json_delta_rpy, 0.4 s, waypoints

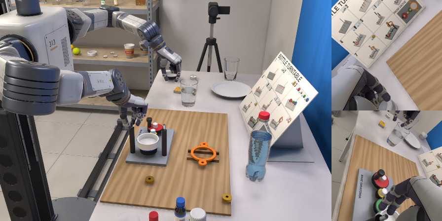R 383 -70 136, 2 2 -100, 41 91 3, 23, tips 15 28 124, 24 65 126, 5 67 125, -10 42 57, -22 42 51. L 470 308 153, 0 0 -100, -99 14 0, 14, tips 15 -26 124, 15 -68 126, 6 -43 74, -9 -40 66, -21 -39 59. Camera 632 -1004 689, -13 88 -46, 99 14 0

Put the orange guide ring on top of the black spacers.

{"right": {"position": {"x": 72.3, "y": 41.4, "z": 8.5}, "rotation": {"roll": -0.5, "pitch": 0.2, "yaw": -18.2}, "grip": 1.00, "thumb": {"thumb_x": 0.1, "thumb_y": -38.1, "thumb_z": -0.7}, "index": {"index_x": -0.7, "index_y": 38.6, "index_z": -0.8}, "middle": {"middle_x": 1.1, "middle_y": 37.2, "middle_z": 0.3}, "ring": {"ring_x": 0.0, "ring_y": -2.0, "ring_z": 7.0}, "little": {"little_x": 1.4, "little_y": -3.4, "little_z": 5.8}}, "left": {"position": {"x": -0.3, "y": 0.3, "z": 0.1}, "thumb": {"thumb_x": 0.1, "thumb_y": -0.7, "thumb_z": 0.0}, "index": {"index_x": -0.2, "index_y": 0.3, "index_z": 0.0}, "middle": {"middle_x": -0.1, "middle_y": -0.2, "middle_z": -0.6}, "ring": {"ring_x": 0.0, "ring_y": 0.2, "ring_z": -0.3}, "little": {"little_x": 0.2, "little_y": 0.0, "little_z": 0.1}}}
